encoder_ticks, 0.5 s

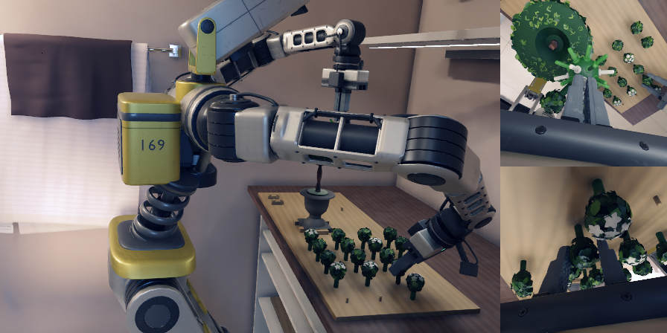R joints 95 47 -124 82 -41 61 80, 446 -205 836, -21 53 -82, -93 -36 1, 33. L joints 121 24 -96 88 -62 98 88, 427 74 1122, 0 0 -100, 38 -92 0, 4. Torso joints 387. Base. Camera -162 -886 1255, 33 91 -25, 94 -33 6
3127,2584,633,2975,1583,2740,2956,33,3423,2320,960,3053,1346,3160,3044,4,387,0,0,2048

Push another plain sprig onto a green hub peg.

3214,2657,678,3087,1587,2750,2974,31,3423,2320,960,3053,1346,3161,3044,0,387,0,0,2048
